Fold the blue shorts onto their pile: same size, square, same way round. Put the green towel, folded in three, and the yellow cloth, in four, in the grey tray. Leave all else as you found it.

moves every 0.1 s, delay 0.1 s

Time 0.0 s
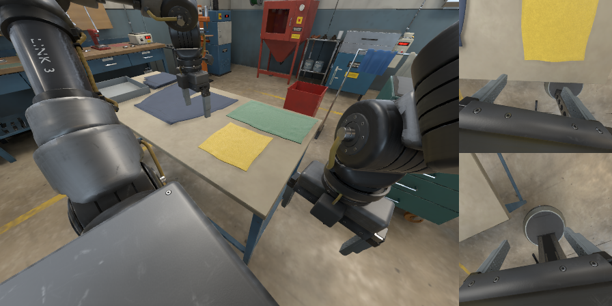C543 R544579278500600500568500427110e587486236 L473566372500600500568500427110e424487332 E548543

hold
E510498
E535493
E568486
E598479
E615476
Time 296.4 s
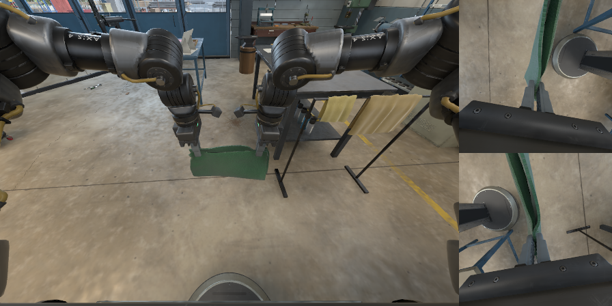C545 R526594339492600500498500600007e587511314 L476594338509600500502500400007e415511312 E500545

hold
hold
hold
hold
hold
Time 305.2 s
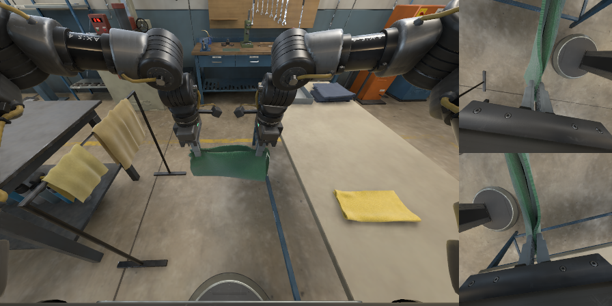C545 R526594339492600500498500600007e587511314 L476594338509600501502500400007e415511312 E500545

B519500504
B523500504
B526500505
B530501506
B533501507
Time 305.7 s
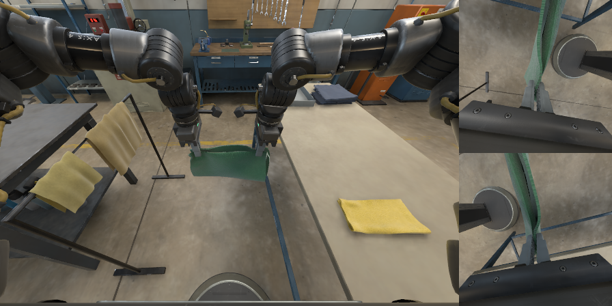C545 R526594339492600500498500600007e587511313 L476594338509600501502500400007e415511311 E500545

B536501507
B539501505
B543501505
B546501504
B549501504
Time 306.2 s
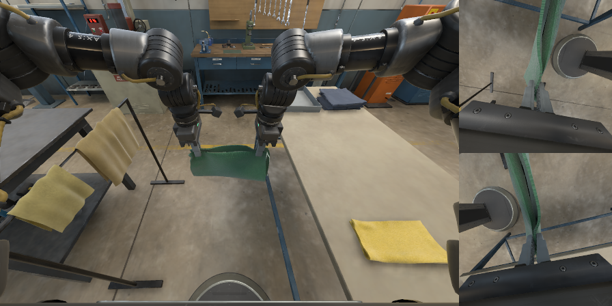C545 R526594339492600500498500600007e588511312 L476594339509600501502500400007e415511310 E500545

B550501503
B553501502
B556501501
B559501501
B562501500
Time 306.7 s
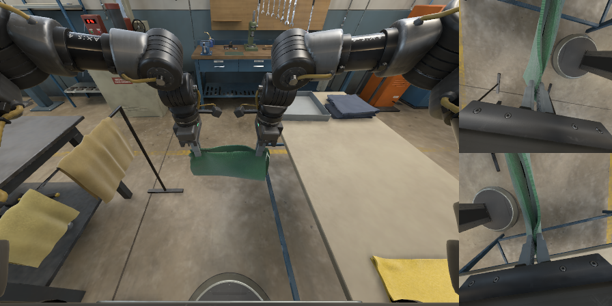C545 R526594339492600500498500600007e588511311 L476594339509600501502500400007e415511309 E500545

B563501500
B564501499
B566501499
B568501499
B572501500
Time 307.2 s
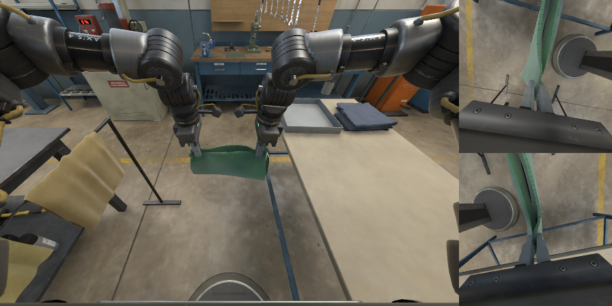C545 R526594339492600500498500600007e587511315 L476594339509600501502500400007e415511312 E500545

B573501499
B574500499
B574500499
B576500501
B576501502
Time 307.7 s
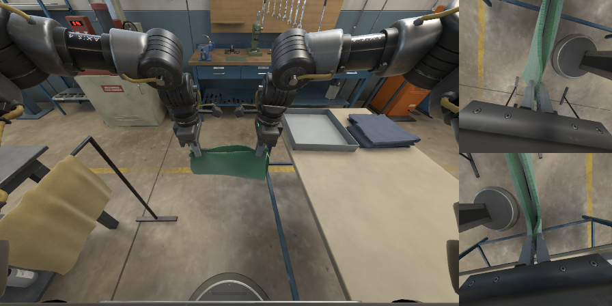C545 R526594339492600500499500600007e587511314 L476594338509600500502500400007e415511312 E500545

B577500501
B576500500
B577500500
B578500502
B578500501
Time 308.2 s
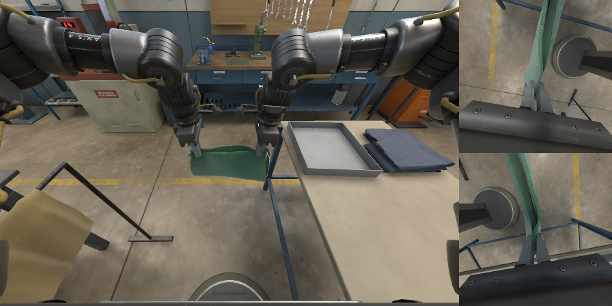C545 R526594339492600500499500600007e587511315 L476594338509600500501500400007e415511312 E500545

B577500502
B577500502
B577500502
B576500501
B576500501
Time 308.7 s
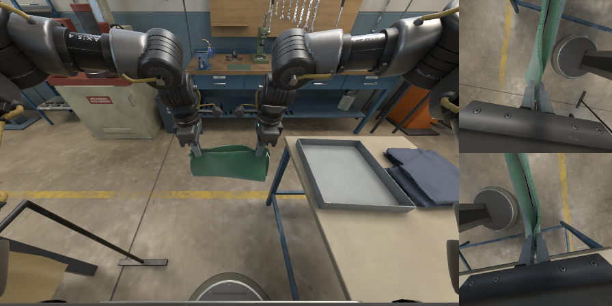C545 R526594339492600500499500600007e587511314 L476594338509600500501500400007e415511312 E500545

B574500501
B574501502
B571501502
B570500500
B569500499
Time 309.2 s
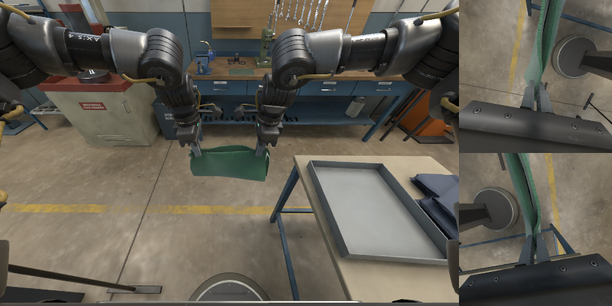C545 R527594339492600500499500600007e588511314 L476594338509600500501500400007e415511312 E500545

B568500501
B565500501
B562500501
B561500501
B559500501
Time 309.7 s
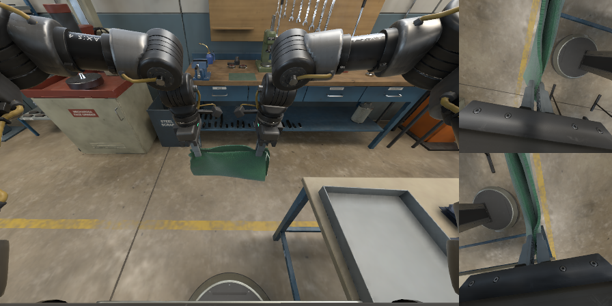C545 R526594339492600500499500600007e588511314 L476594338509600500501500400007e415511312 E500545

B556500501
B553500501
B550500501
B548500501
B544500501
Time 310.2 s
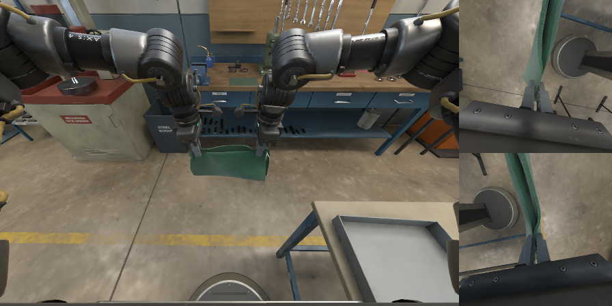C545 R526594339492600500499500600007e587511314 L476594338509600500501500400007e415511312 E500545

B542500501
B539500501
B536500501
B533500501
B529500500
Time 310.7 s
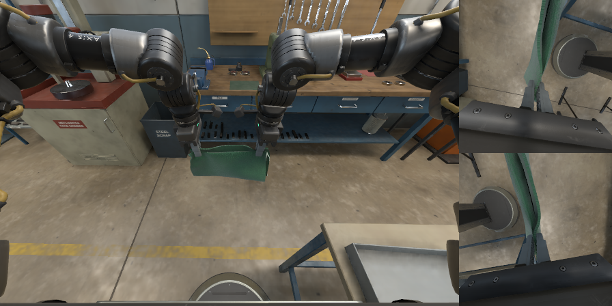C545 R526594339492600500499500600007e587511314 L476594338509600500501500400007e415511312 E500545

B525500500
B522500500
B519500501
B515500501
B511500501
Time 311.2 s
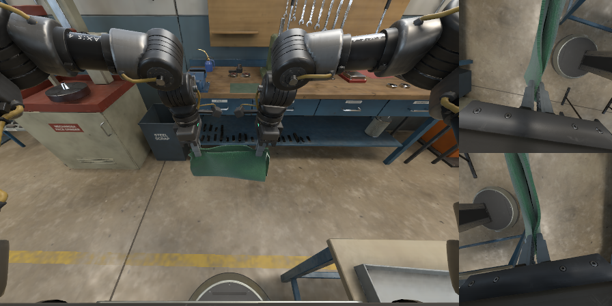C545 R526594339492600500499500600007e587511314 L476594338509600500501500400007e415511311 E500545

B508500500
B505500500
B502500499
B500500495
B499500489
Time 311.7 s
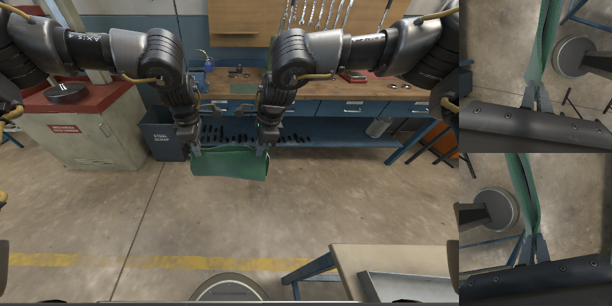C545 R526594339492600500499500600007e588511314 L476594338509600500501500400007e415511312 E500545

B500500481
B500500474
B500500467
R502500500 L502500500 B500500461
B500500455
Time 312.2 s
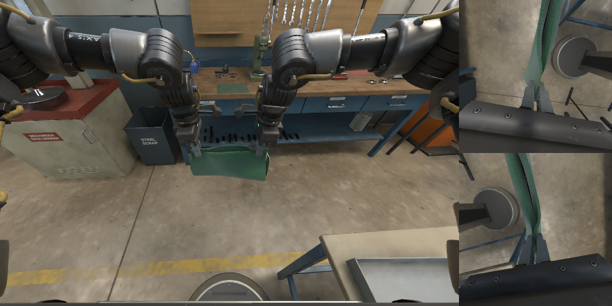C545 R527594339492600500498500600007e588511314 L476594338509600500502500400007e415511312 E500545

B500500449
B500500444
B500500439
R501500500 B500500434
L501499500 B500500430
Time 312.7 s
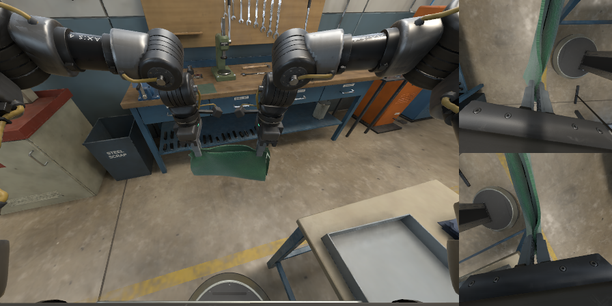C545 R527594339492600500498500600007e588511314 L476594338509600500502500400007e415511312 E500545

B500500426
B500500423
R500500499500501500500 B500500419
B500500417
R501499499 B500500416
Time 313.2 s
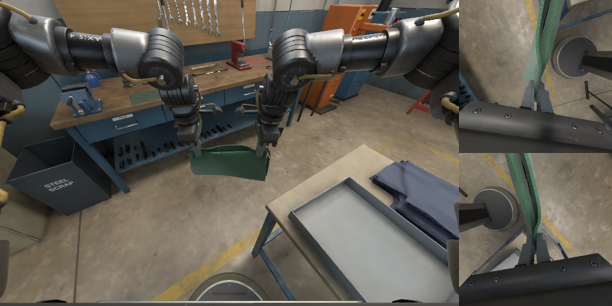C545 R527594339492600500499500600007e588511314 L476594338509600500502500400007e416511312 E500545

B500500415
L500500499 B500500413
L501500499500501500500 B500500414
B500500413
B500500413
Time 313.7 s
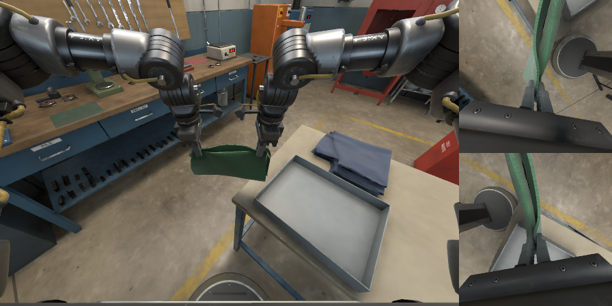C545 R527594339492600500499500600007e588511314 L476594338509600500501500400007e416511312 E500545

B500500415
B500500418
B500500421
B500500424
B500500426
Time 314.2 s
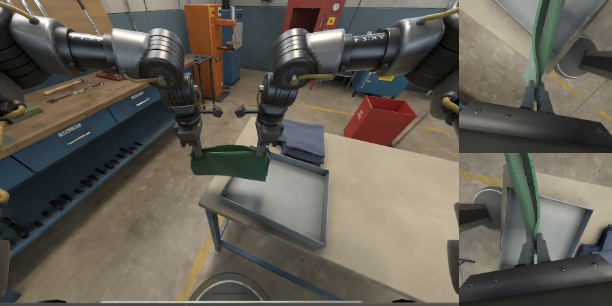C545 R527594339492600500499500600007e588511314 L476594338509600500501500400007e416511312 E500545

R500500500 B500500431
L499499500 B500500436
B500500440
B500500446
L499500499 B500500451
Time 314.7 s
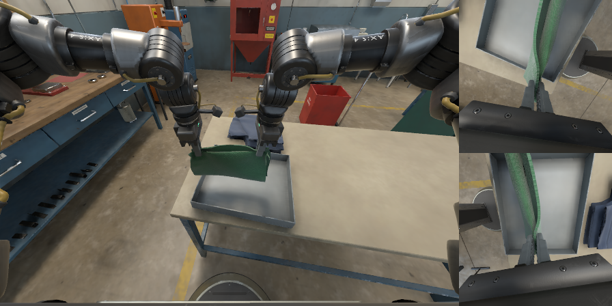C545 R527594339492600500499500600007e588511314 L476594339509600500501500400007e415511312 E500545

B500500456
R499500500 B500500462
B500500469
B500500476
B500500483
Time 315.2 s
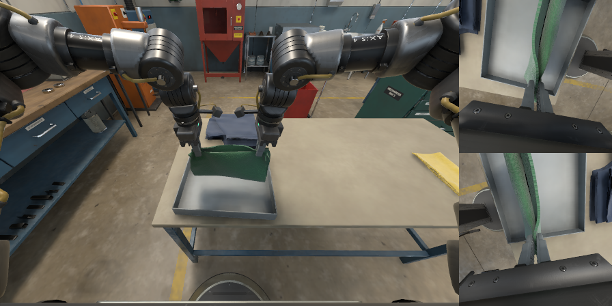C545 R527594339492600500499500600007e587512314 L476594338509600500501500400007e415511312 E500545

R498499500 L498500499500500500500 B500500490
hold
R499499500500500500500
hold
hold
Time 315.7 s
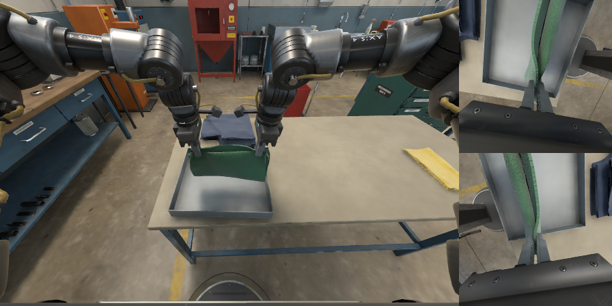C545 R526594339492600500499500600007e588511314 L476594338509600500501500400007e415511312 E500545

hold
hold
hold
R499501504 L498501504
R497501509 L497501509
R496503515501501500500 L496503516501501500500
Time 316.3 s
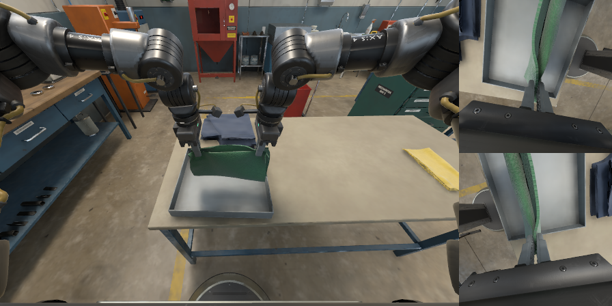C545 R526594340492600500499500600007e587512315 L475594339509600500501500400007e415511312 E500545

R495503520502501500500 L495503521502501500500
R494504522502501500500 L494504523
R494504522502501500500 L494503523502501500500
R494504522 L493504523502501500500
R494503522502501500500 L494503523502501500500
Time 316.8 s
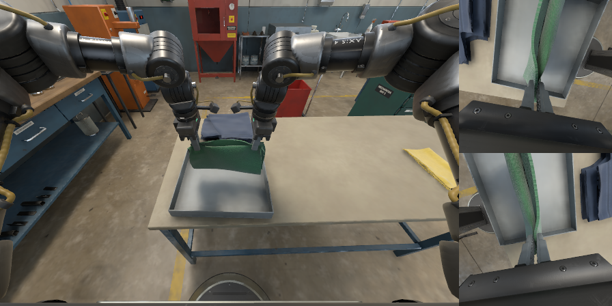C545 R523596350491600502500498600007e580514317 L473596350509600502500502400007e417513314 E500545

R494503522502500500500 L494504523502500500500
R495504521502500500500 L494504523502501500500
R496505522502501500500 L495505523502501500500
R498507522503501500500 L497506523502501500500
R499509522 L499508522503500500500
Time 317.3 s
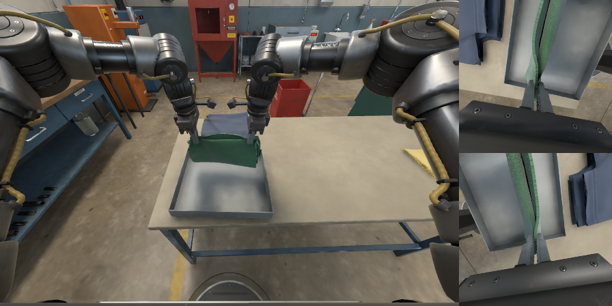C545 R521598361491600505500495600007e573517319 L470598361509599505499505400007e420516316 E500545

R501509522503500500500 L501509522
R501510522 L501510522503500500500e513506505
R500510522503500500500 L500510522
R500509522503501500500 L500510522503500500500
R500510521503501500500 L500511520503500500500
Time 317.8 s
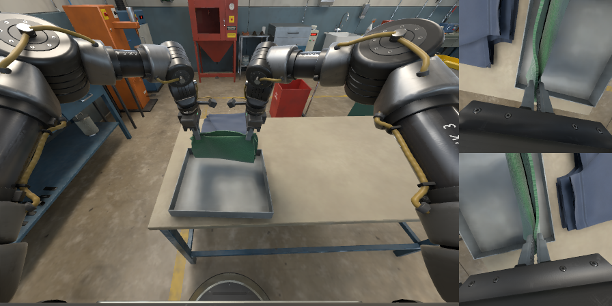C545 R521603372491599509500491600007e567522321 L470603372509599508500508400007e427521319 E500545

R500515513503500500500 L500514513503500500500
R500520504503500500500e503509503 L500519504503500500500
R500521496503500500500 L500521497504500500500
R500519493504500500500 L500520493504500500500
R500518488 L500518488503500500500
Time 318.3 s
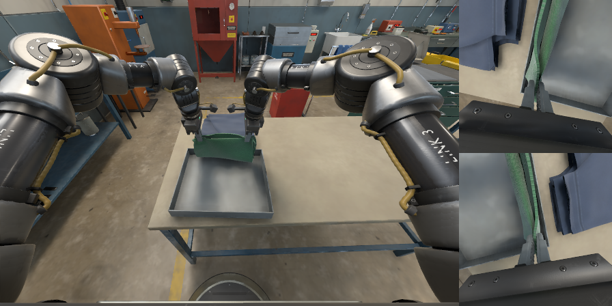C545 R520612376491599513500487599007e568527323 L470612376509599513500513401007e425527320 E500545

R500517485503501500500 L500517485503500500500
R500517483503500500500 L500517483
R500516483503500500500 L500516483503501500500
R500516483502500500500 L499515483
R500516483502500500500 L500516483503500500500
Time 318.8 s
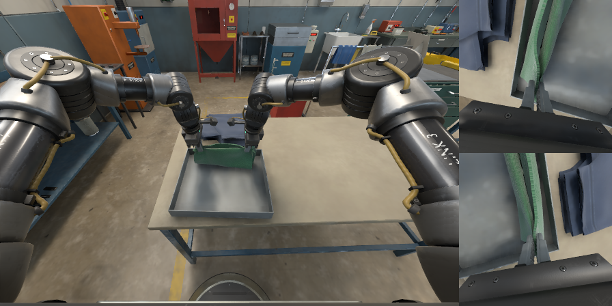C545 R521621368491598518500482598007e575531323 L470621369509598518499518402007e418531320 E500545

R500516483503500500500 L500516483
R500516483503500500500 L500516483503500500500e492505499
R500515483503500500500 L500515483503500500500
R500515484503500500500e503506501 L499515483503500500500
R499512487e501505501 L500513486502500500500
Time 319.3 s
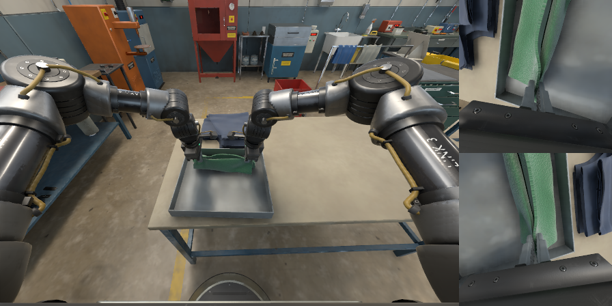C545 R521628360491597522500478597007e578535324 L470628360509597522500522402007e414534320 E500545

R499510490502500500500e500504501 L499510490502500500500
R500505494 L500505495
L500501498
hold
R500500500
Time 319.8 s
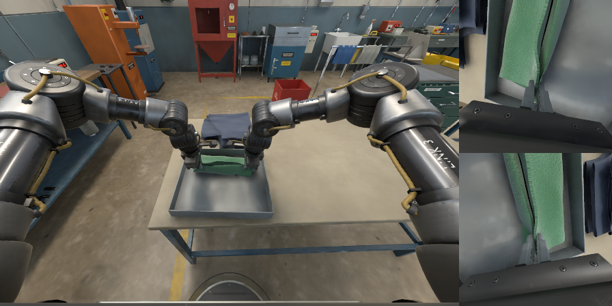C545 R521632357491597524500476597007e578536324 L470632357509597524500524403007e414536320 E500545

hold
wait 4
R500501498 L500501498501500500500
R500503495501501500500 L500503496501501500500
R500505492502501500500 L500505494502501500500
R500506489502501500500 L500506492502501500500
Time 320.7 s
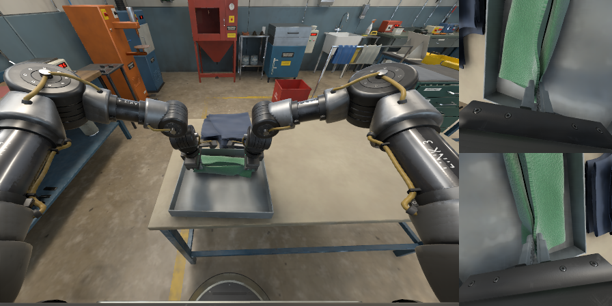C545 R520633355491596525501475597007e579537324 L470633356509597525499525403007e413536320 E500545

R501506488502501500500 L500506490502501500500
R501506489502501500500 L500507490502501500500
R500507490502502500500 L500508492502501500500
R500510491 L500510493502502500500
R499511492501501500500 L500510494
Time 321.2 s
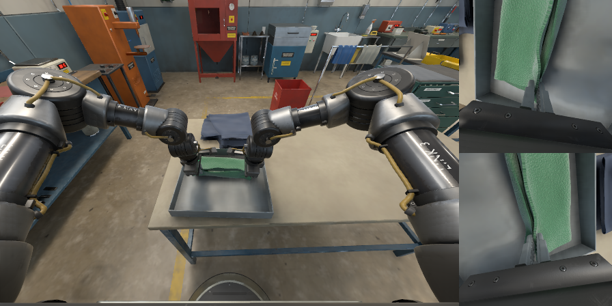C545 R521636350492596528503472596007e579539325 L470636352509596527498528404007e412539320 E500545

R500511493501501500500 L500511495501501500500
R500509494501501500500 L500509496501501500500
R500507495501501500500 L500507497
hold
hold
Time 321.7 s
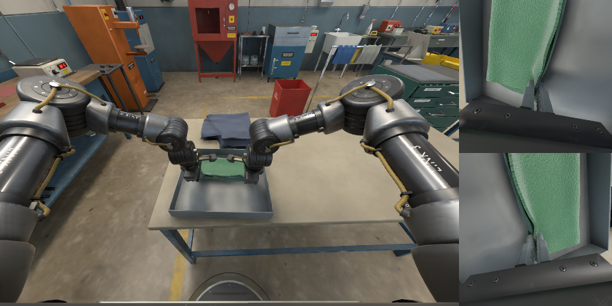C545 R521641347492595530504471596007e578542325 L470641349510595529496529404007e412542321 E500545

hold
R500501500 L500501500
R500501500500500500538 L500501499500500500538
R500501497 L500500497
R500501494 L499500494
R499500492 L499500493
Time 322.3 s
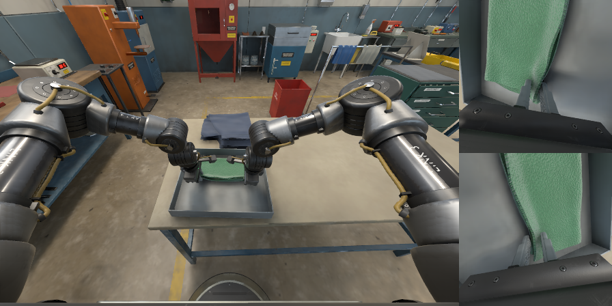C545 R521641346492595530504471595036e578543325 L470641348510595529496529404033e411542321 E500545

R499499492 L500499492
R499498492 L500499492
R500499493e496497500 L500499492
R500500495e496497500 L500500495
hold
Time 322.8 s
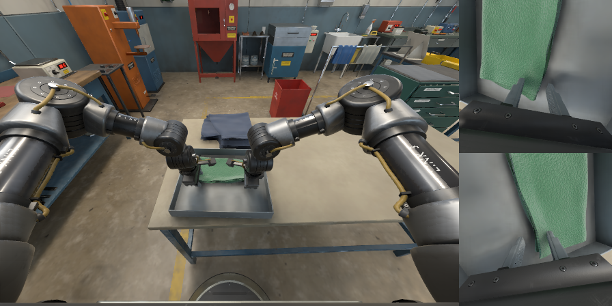C545 R520641343492595530504470595045e577542325 L469641345510595529496529404045e411542321 E500545

hold
hold
R500494499499500500500 L500495498499500500500
R500488497498500500500 L500489497498500500500
R500481495497500500500 L500481495497500500500e500482497
R500478493496500500500 L500477493497500500500
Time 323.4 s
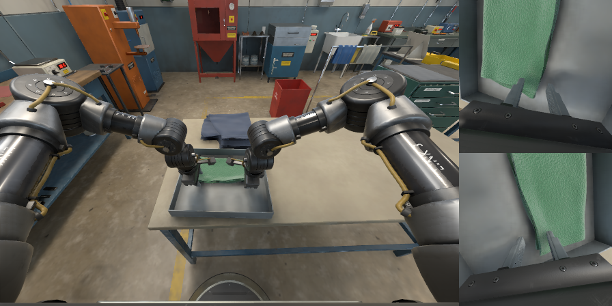C545 R520637341492596527504473596045e578538325 L469637344510596527496527404045e411538320 E500545

R501476491496499500500 L500475490496499501500
R500476490495499500500 L500476488495499501500
R500476489495498500500 L500476487494499500500
R500476490494498500500 L500476486494499500500
R501476489494498500500 L500476486494498500500
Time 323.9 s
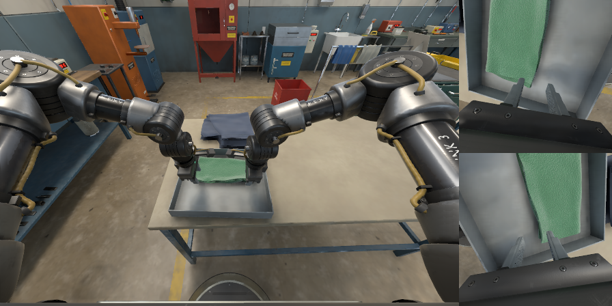C545 R520625337492598519502481598045e580530322 L469625338509598519497519402045e410529317 E500545

R501476489494499500500e505480493 L501476487495498500500
R501477489495499500500 L501476486495499500500e500479492
R500477489495499500500 L500477486495499501500
R500481491496499500500 L500481489495499500500
R500486494497499500500 L501487492496499500500
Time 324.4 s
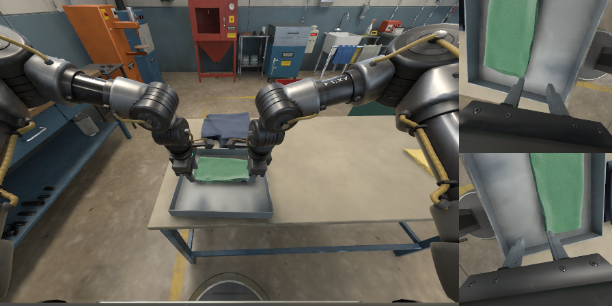C545 R521613332491599511500489599045e583521319 L470613331509599511500511401045e409519314 E500545

R500493497 L500493496
L500497499
hold
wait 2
R500503503499500502460 L504503502500500499460
R500507506499500503460 L509507505499500497460
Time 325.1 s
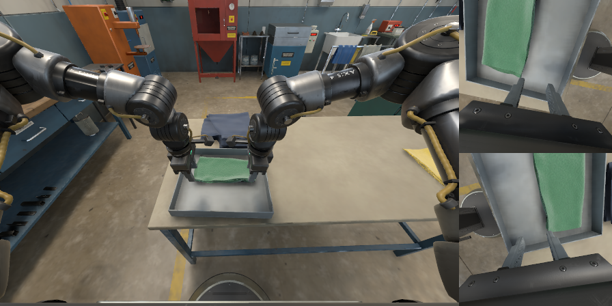C545 R521611331491599509499491600045e583519319 L470611330508599509500509400045e409518313 E500545

R501512510498500505460 L514512509498500495460
R501515513498500506470 L518515512498501494460
R501517515498500507500 L520517513498501493472
R500517514499500507500 L520517513498501493500
R500517514498501508500 L520517513498500492500
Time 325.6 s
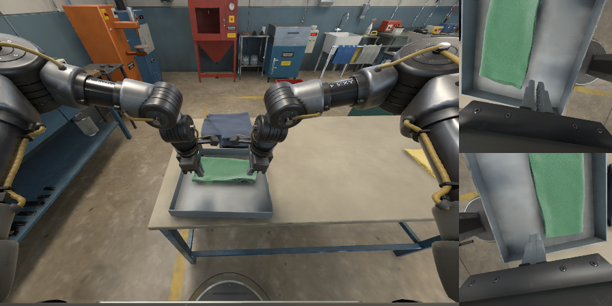C545 R521618336482598506500494600000e590529320 L478618335518598505500505400000e411527317 E500545

R500516513498501507500 L520516513499501493500
R501517514498500507500 L520516513499501493500
R500517514499500507500 L520516513498501493500
R501517514498500508500 L519517513498500492500
R500515513498500507500e508517500 L519515512498500493500
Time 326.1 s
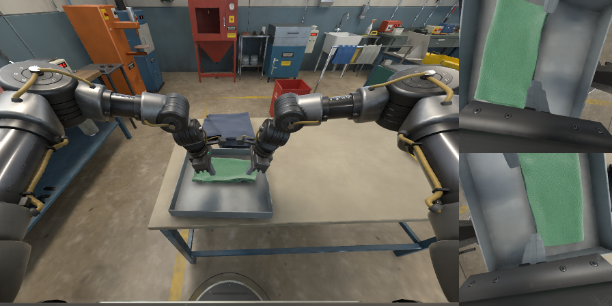C545 R521627343470595503501497600000e597540321 L488626342530595502499502400000e413538321 E500545

R500513511499500506500e508511499 L516513510498500494500
R500509509500500504500e503510500 L512509507499501495500
Re502507500 L506505504
R500501501500500501500
hold
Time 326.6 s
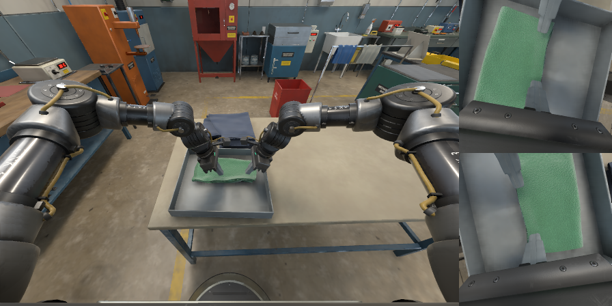C545 R521632348463593501501500600000e598544321 L494631346537593499498500400000e415544322 E500545

L500500499
hold
hold
R500502500 L500502500
R500504499 L500504500
R500507498 L500507499
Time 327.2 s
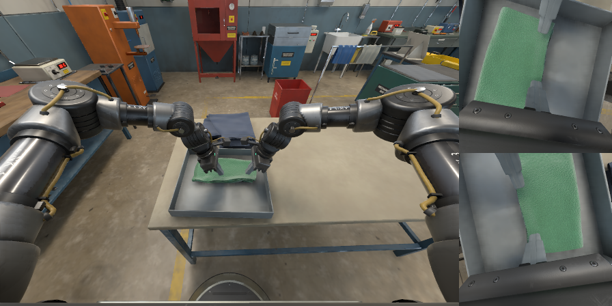C545 R521632348462593501501499600000e599545321 L494632346537593500498500400000e415544322 E500545

R500509497 L500509499
R500510497 L500510499e503503501
R500510497 L500510499
R500509496 L500509499
R500509493 L500509498
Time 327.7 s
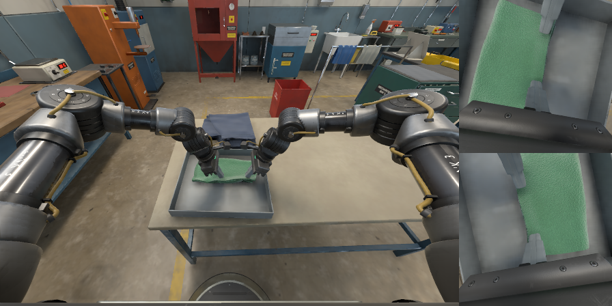C545 R521637346462593501501499600000e599548321 L494637346537593500498500400000e416547322 E500545

R500508493 L500508498
R500508493 L499508498
R500508494 L500508498
R501508494 L500508498
R501507494 L500506498
